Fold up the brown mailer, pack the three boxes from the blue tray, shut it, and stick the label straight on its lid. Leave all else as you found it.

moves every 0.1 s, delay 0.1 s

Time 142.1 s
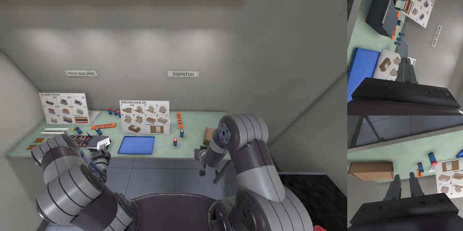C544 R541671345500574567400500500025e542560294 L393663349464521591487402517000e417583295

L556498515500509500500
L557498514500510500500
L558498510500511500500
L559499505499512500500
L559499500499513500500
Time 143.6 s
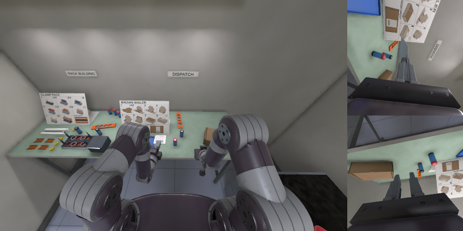C544 R540671345500574567400500500025e542560294 L478663355520523595500403524000e468581305

hold
L499499499
hold
B502497497
B507488487
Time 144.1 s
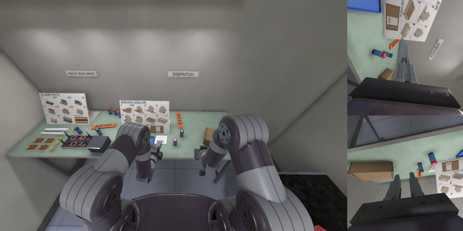C544 R541671345500574567400500500025e543560294 L478663355521524595500403525000e468581305

B513474474
B520461460
L507500503500500501500 B524452451
B527447445
B528445443
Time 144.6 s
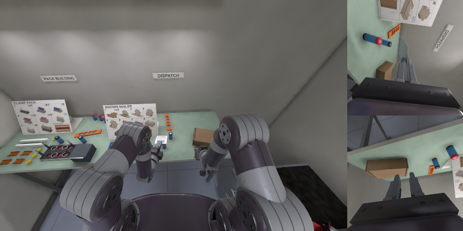C544 R541671344500574567400500500025e547560294 L479663355521524595500403524000e472581307

B527447446
B523454453
B517465464
B511477476
hold
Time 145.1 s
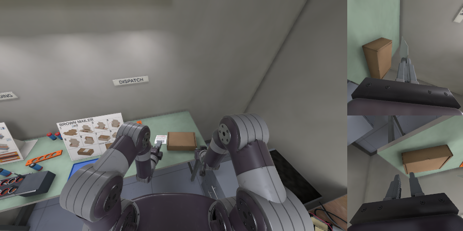C544 R540671344500574567400500500025e541560292 L477663354521524595500403525000e466581304

hold
hold
hold
hold
hold
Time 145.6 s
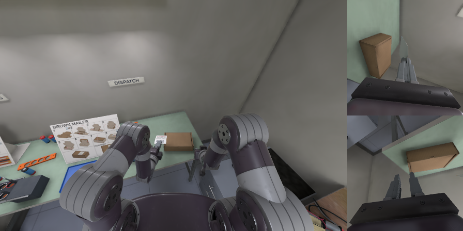C544 R541671345500574567400500500025e543560294 L478663355521524595500403524000e468581305

hold
hold
L499499498
hold
R500499499500500500495
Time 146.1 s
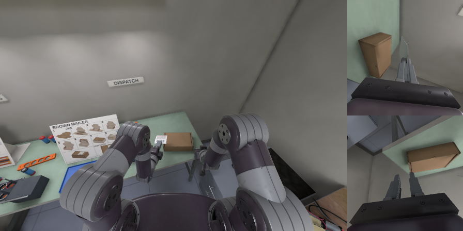C544 R541671345500574567400500500025e542560294 L478663355521524595500403524000e468581305

R498502510497499503500 L511504506501500500500
R494506528493498508493 L527512517503500500500
R492510540489497512500 L539519524503499500500
R493510544488496513496 L543520527503499500500
R494509544488496513500 L543520526504499500500
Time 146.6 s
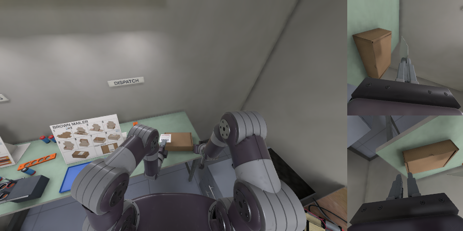C544 R538674356489581558401488497013e546562302 L489669362520521596500402521000e479590306

R493508544489496513497 L543520525504500501500
R492508543489496512500 L542520524503500501500
R492508542489496512500 L541519524503500500500
R491508543490497513500 L533515518503500500500
R491508543489497513500 L517507508
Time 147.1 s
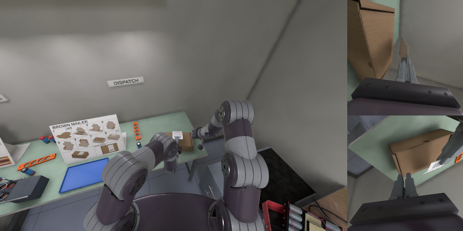C544 R534679379467586539406466495009e551571322 L511679376519514597500401514000e492605308

R490507543489496514491
R490507542489496513500
R492506531491497510500
R496503515
hold
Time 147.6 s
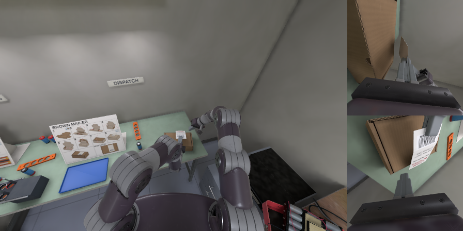C544 R530683397449584520414449498000e555590332 L513681377519514597500401514000e493605307

R498497499501500501500
hold
hold
hold
hold
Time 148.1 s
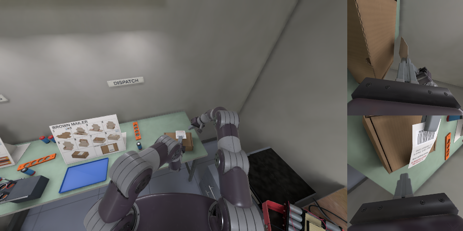C544 R530683398448583520415447498000e555592333 L513680377519514597500401514000e493606308

R498499499 L498499499
L497499499
hold
hold
hold
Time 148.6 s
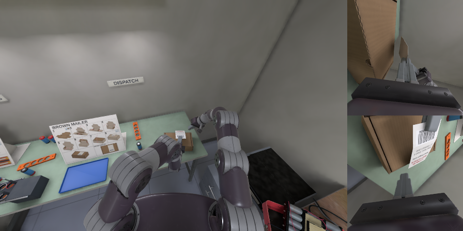C544 R530683398448583520415447498000e555592333 L513681377519514597500401514000e492606308

R487503497 L499508496500499499500
R475507496 L499516493
R469509496 L498520492498499499500
R469510496 L498518494496500499500
R473511495 L499516494493500500500
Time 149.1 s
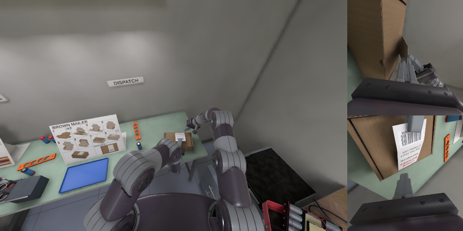C544 R519687397448583520415447498000e548593333 L513688374518516597499401517000e494611307

R478512496 L499514494490500500512
R485511497 L500506495489500500500
R492512498 L500499494490500500500
R495512499 L500496486485500499500
R496511499 L497497476480500499500
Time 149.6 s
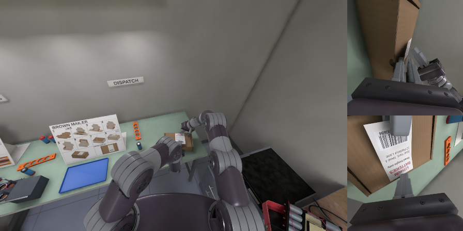C544 R512694396448583520415447498000e544598334 L513691371518535592498407536012e494603306

R497506498500500500500 L482494479480501499500
R499502498 L465493487483503499504
R499495498 L454492496486503498500
R499487496 L451491499488503497522
R499487485 L451490499488503497500
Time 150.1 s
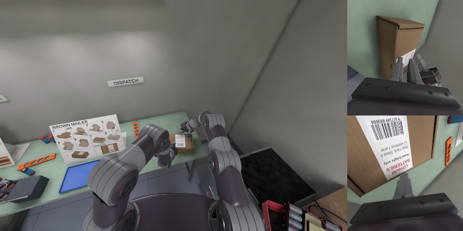C544 R511693396448583520415447498000e544597334 L496688365524559577498421561036e477586309

R500494475 L451490499489503498521
R501507479 L452490499489503498500
R501516490 L456491500490502498500
R500513498 L471494500493501499500
R500504499
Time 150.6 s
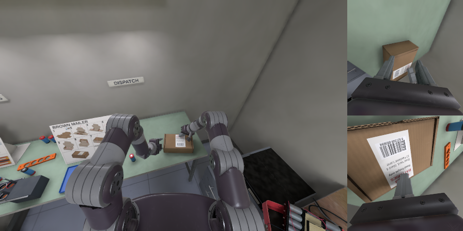C544 R512695390447583520415447498000e544594334 L474684366529570565498433574057e456576311

R500495499
R500487496
R500486486
R501493476
R501507479
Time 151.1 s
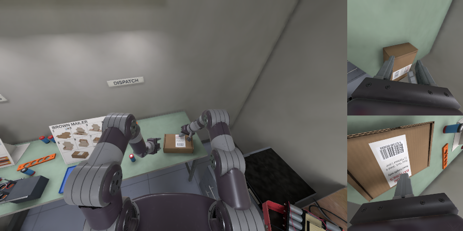C544 R511691384448583520415447498000e544587331 L474684365529571564498433574057e456575310

R500517490 L500499499
R500515498
R500504500
R500494499
R500486497
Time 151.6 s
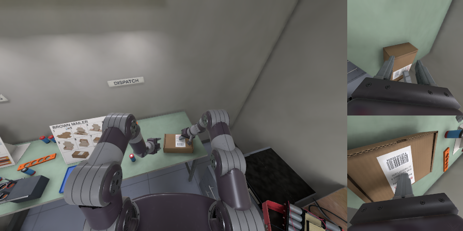C544 R512695382447583520416447498000e544589332 L474684366529571564498433574057e456576311

R501486486
R501494475
R500508479
R500518490
R500515498
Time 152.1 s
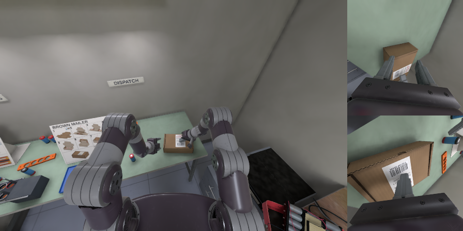C544 R512695375447583520415447498000e544586331 L474683366529571564498433574057e456576311

R500504499
R500494499
R501483499499500499510
R507473499500500499507
R516470498
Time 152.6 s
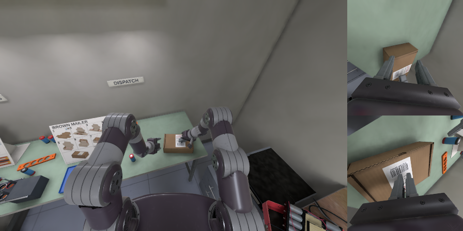C544 R513690375448583520415447498006e545581328 L474684365529571564498433574057e456576310

R527473497500500500506
R536476498500500500530
R542478498
R543478498500499500523
R543478497
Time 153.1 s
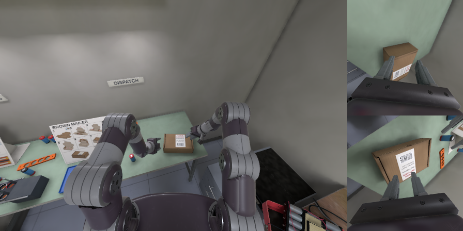C544 R528678374448583520415447498048e553574324 L474684366529571564498433574057e456576310

R540480497
R526487498
hold
hold
R499499499
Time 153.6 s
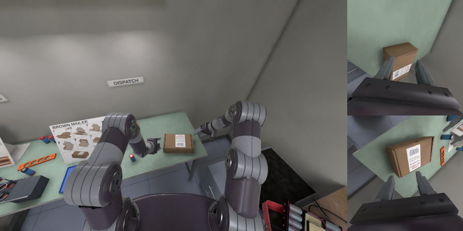C544 R542672374448583520415447498057e562570320 L474684366529571564498433574057e455576310

hold
hold
hold
hold
hold
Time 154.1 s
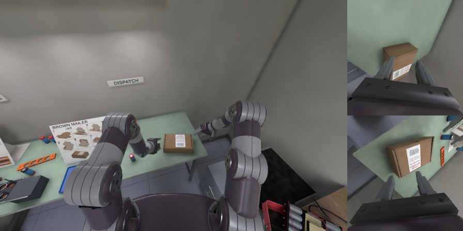C544 R542672374448583520415447498057e562570320 L474683366529571564498433574057e455576310

hold
hold
hold
hold
hold
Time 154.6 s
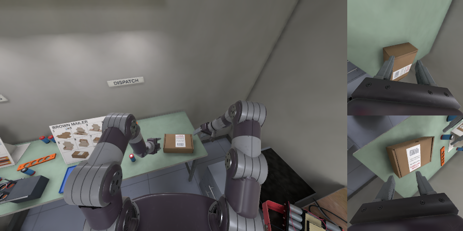C544 R542672374448583520415447498057e562570320 L474684366529571564498433574057e456576310

done
